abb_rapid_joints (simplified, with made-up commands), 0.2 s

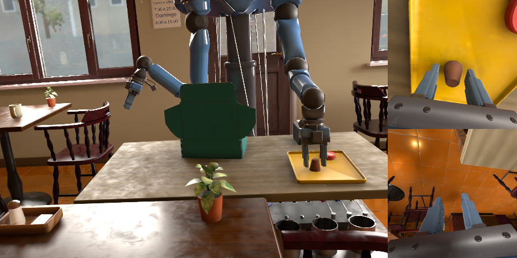R joints 70 -3 135 0 -104 -1, 208 -576 172, 16 -44 -88, 94 34 0, 34. L joints -2 45 39 0 -74 3, 714 193 29, 18 0 -98, -1 100 0, 48. Torso joints 643. Base. Camera 1871 -120 484, -96 -8 -26, -6 100 -7
T_ROB_R: MoveAbsJ [70.5,-3.2,135.4,0.1,-104.0,-0.6], v10, fine, tool0;
T_ROB_R: g_MoveTo 33.8;
T_ROB_L: MoveAbsJ [-2.2,45.0,39.4,-0.5,-74.3,2.7], v10, fine, tool0;
T_ROB_L: g_MoveTo 48.1;
Set_torso [643.1];
Set_base [0.0,0.0,0.0];

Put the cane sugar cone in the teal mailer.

T_ROB_L: MoveAbsJ [-2.2,45.1,39.2,-0.5,-74.1,2.7], v10, fine, tool0;
T_ROB_L: g_MoveTo 45.1;
Set_base [0.0,0.1,0.0];
